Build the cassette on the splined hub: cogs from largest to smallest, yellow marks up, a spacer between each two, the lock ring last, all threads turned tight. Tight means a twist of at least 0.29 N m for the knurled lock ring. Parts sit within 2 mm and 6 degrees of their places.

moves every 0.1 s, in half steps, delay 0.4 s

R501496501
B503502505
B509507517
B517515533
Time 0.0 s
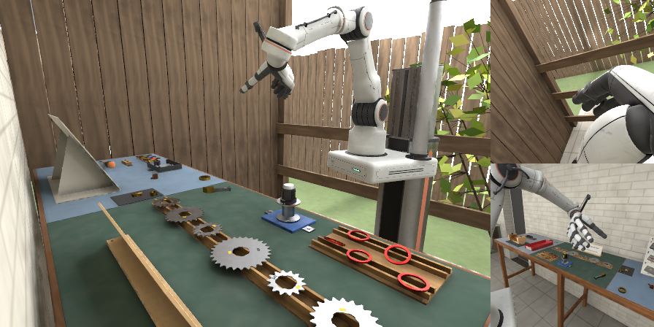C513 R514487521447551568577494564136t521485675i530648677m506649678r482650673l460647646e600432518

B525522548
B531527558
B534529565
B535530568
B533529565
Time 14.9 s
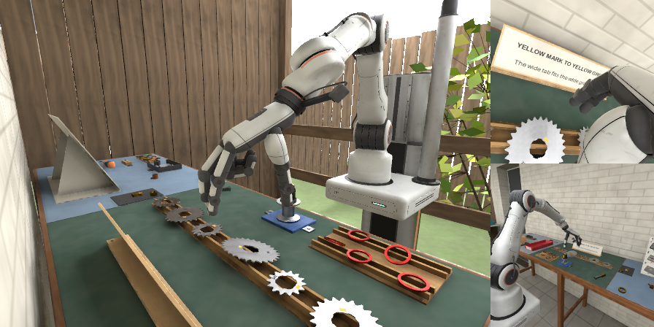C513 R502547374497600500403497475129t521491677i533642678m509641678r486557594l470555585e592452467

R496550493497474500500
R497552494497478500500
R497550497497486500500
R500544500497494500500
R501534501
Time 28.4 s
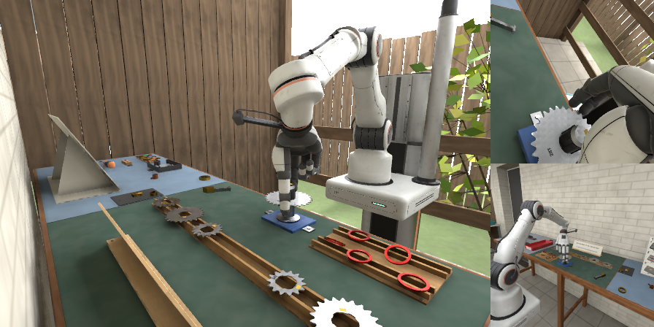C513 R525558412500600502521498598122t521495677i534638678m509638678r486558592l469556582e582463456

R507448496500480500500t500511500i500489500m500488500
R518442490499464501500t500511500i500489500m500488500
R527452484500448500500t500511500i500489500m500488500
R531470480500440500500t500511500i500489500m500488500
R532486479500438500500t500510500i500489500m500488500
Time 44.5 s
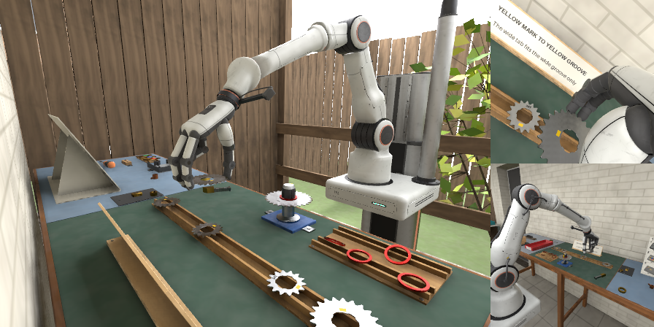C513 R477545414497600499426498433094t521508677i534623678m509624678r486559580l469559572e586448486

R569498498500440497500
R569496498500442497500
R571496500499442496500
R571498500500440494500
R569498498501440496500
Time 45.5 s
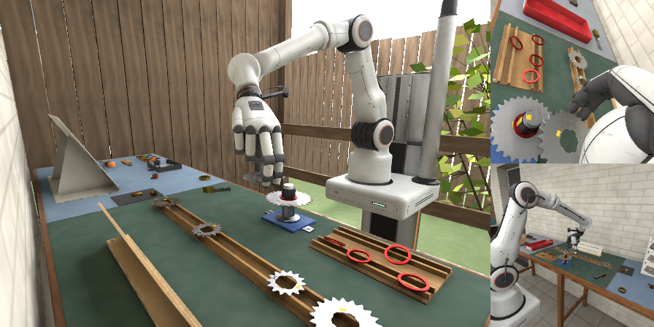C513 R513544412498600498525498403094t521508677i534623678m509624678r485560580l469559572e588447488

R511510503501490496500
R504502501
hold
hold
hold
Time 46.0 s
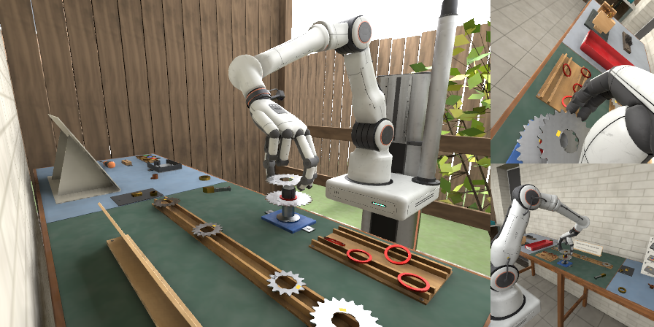C513 R525546411500600498562499422094t521508677i534623678m509624678r485560580l469559572e585449484

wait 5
R503496503
R504498504
R506500506
R504504504499502501500
R501508504
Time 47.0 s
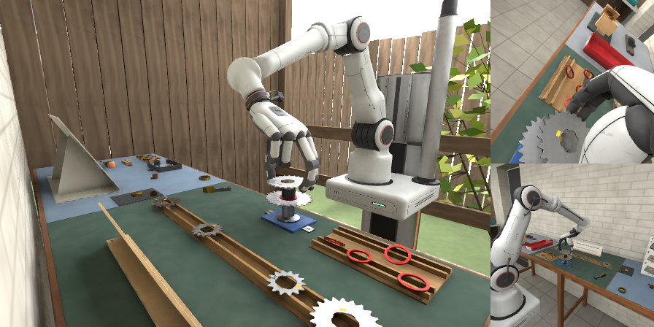C513 R526547411501600499563498422094t521508677i534623678m509624678r485560580l469559572e585450484

R501512504
R503514503
R501514501
R501514501
R501512501
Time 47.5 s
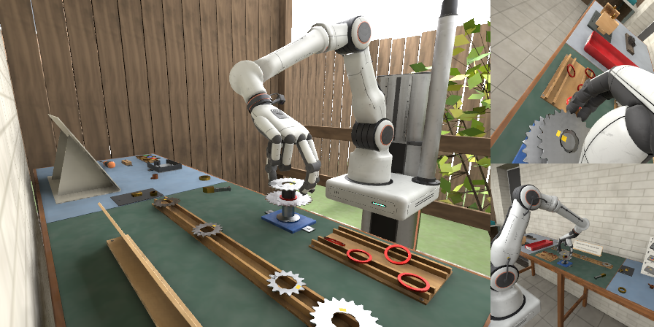C513 R526549412501600498562498422094t521508677i534623678m509624678r485560580l469559572e585449484

R501510501
R501504501
R501500501t501508500i500497500m500495499r500501499
Rt500503500i500499500m500498500
Rt500499500i500501500m500501500r500499500
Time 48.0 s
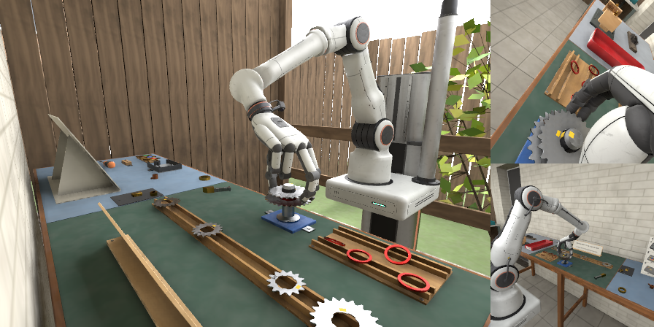C513 R526554412501600498562498422094t521508677i534623678m509624678r485560580l469559572e584450484

Rt500499500i500502500m500502500r500499500
Rt500498500i500502500m500502500
Rt500498500i500503500m500502500
Rt500495500i500505500m500504500r500500502l500499502
Rt500495500m500504500r500499502l500500504
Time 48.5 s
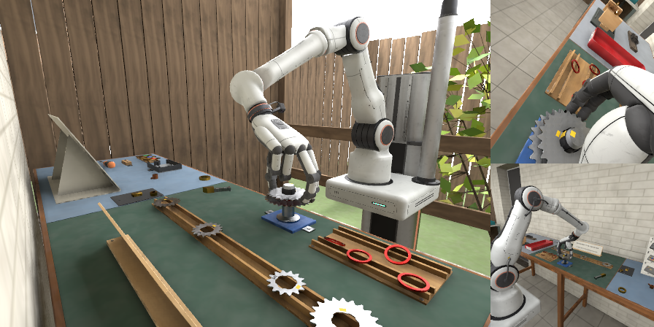C513 R527555412501600498562498422097t521507676i534624678m509625678r486560580l469559572e584450484

Rt500498500r500498508l501497507
Rr500499506l501499504
Rr500499504l501498507
Rr500500503l501498504
Rr500500503l501498504
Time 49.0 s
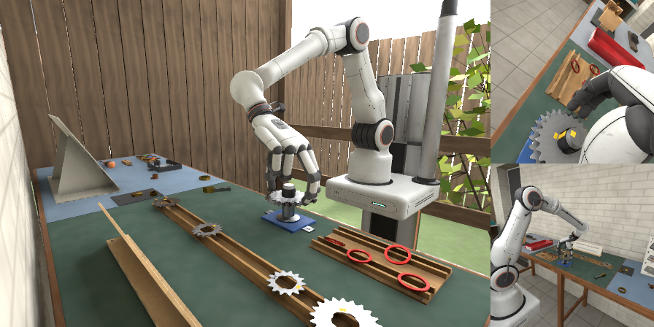C513 R526555412501600498562498422107t521502676i534630678m509630678r486559582l468559575e584450484

Rr500500503l501500502
Rr500500503
Rr500500503
R501492501
R501482501t500504500i500497500m500497500
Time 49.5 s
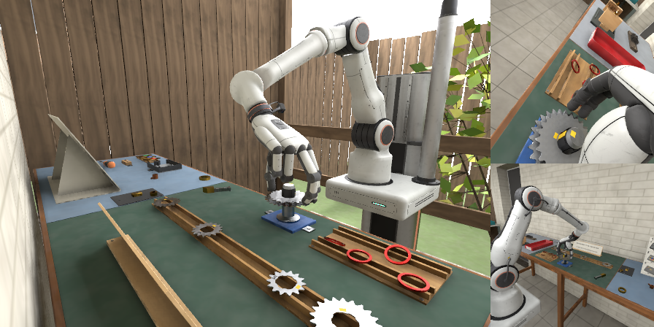C513 R527555412501600498562498422107t521502676i534630678m509630678r486558590l470555584e584450484

R504466496500508500500t500509500i500491500m500492500
R510454484500518500500t500513500i500488500m500488500
R521454467501534501500t500512500i500488500m500488500
R529466453501548501500t500511500i500488500m500488500
R535480442500556500500t500510500i500488500m500488500
R536492438500558500500t500510500i500489500m500488500
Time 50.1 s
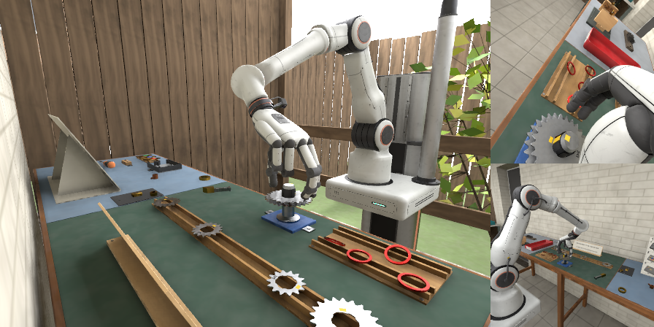C513 R527550411501600498559498419095t521508676i534624678m509625678r486557593l470556584e585449484

R538496439499556501500t500509500i500495500m500495500
R538496442497554503500t500502500i500497500m500496500
R534498446497550503500t500502500
R528502455497544503500t500502500i500497500m500497500
R525506457499540501500t500501500i500499500m500499500
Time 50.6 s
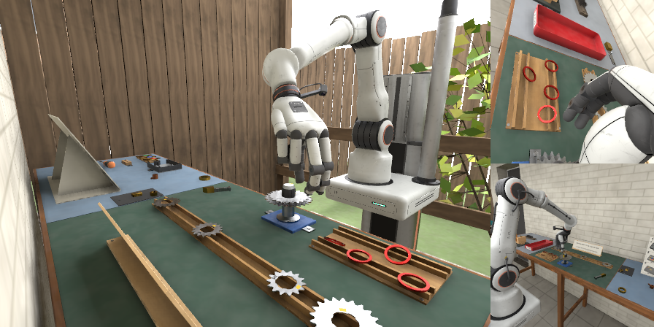C513 R535545396501600501514500401058t521526676i534605678m509605678r486558593l470556584e599444489

R524512462499534501500t500503500i500498500m500499500
R522518463499532501500t500501500i500501500m500501500
R521524467499530501500
R521526470500528503500
R520528472500526503500
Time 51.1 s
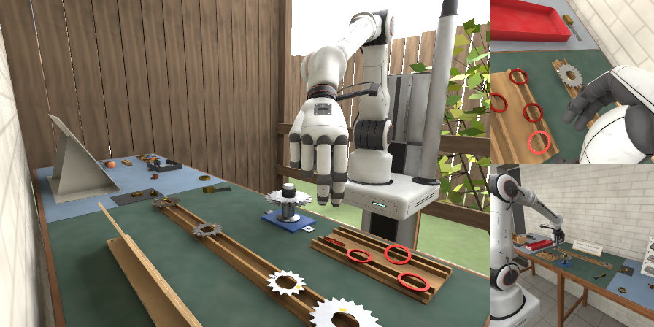C513 R543546382501600500471500404052t521529677i534602678m509602678r486558593l470556584e607442491

R517526472499524501500
R517528474499524501500
R517528474499526501500
R517532472500530500500
R517532472500532500500
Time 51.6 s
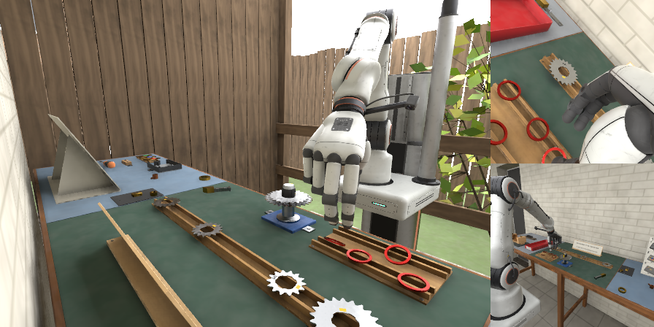C513 R548553373500600500446500416052t521530677i534603678m509603678r486558593l470556584e608443486

R513524479499526501500
R506512489499516501500
R503504497499508501500
hold
hold
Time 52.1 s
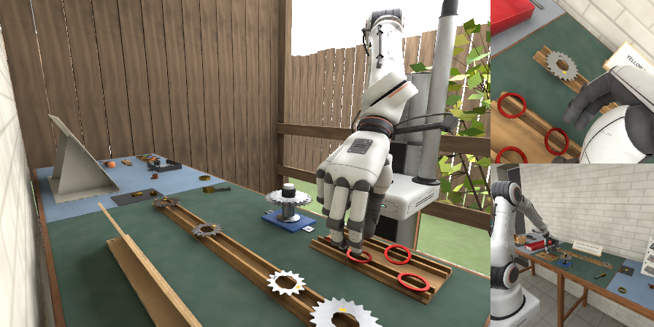C513 R553563365500600500426500433052t521530677i534603678m509603678r486558593l470556584e607446476

hold
hold
hold
R499496504
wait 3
R500498503t500501500i500499500m500499500
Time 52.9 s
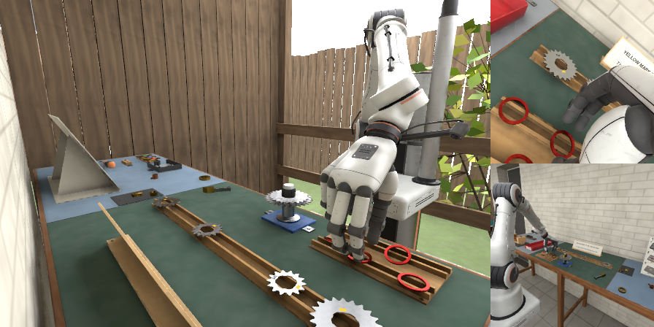C513 R554564364499600499422499437052t521530677i534603678m509603678r486558593l470556584e607447473

R500500503
R499508501501500499500
R499514501
R499518501
R500516503
R500510503
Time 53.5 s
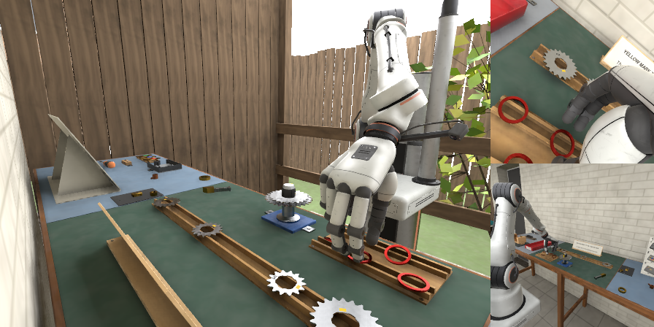C513 R553565364499600499422499437050t521531677i534602678m509602678r486558593l470556584e607447473

R500502503
hold
hold
Rt500502500i500497500m500497500
Rt500504500i500495500m500495500
